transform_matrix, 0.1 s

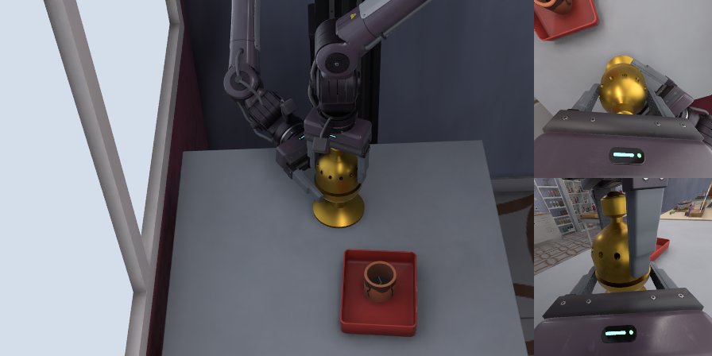R 392 -37 926, 77 62 -17, 63 -78 0, 89. L 394 -36 966, 0 0 -100, -44 -90 0, 84. Camera 1510 -74 2175, -67 -6 -74, -1 100 -7
right matrix: 0.137 0.625 0.769 0.392 0.106 -0.781 0.616 -0.037 0.985 -0.003 -0.173 0.926; gripper: 0.089
left matrix: 0.899 -0.437 0.001 0.394 -0.437 -0.899 -0.001 -0.036 0.001 0.000 -1.000 0.966; gripper: 0.084

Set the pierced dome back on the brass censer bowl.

right matrix: 0.135 0.625 0.768 0.392 0.104 -0.780 0.617 -0.037 0.985 -0.003 -0.171 0.926; gripper: 0.079
left matrix: 0.596 -0.803 -0.001 0.393 -0.803 -0.596 0.000 -0.036 0.000 0.001 -1.000 0.966; gripper: 0.072
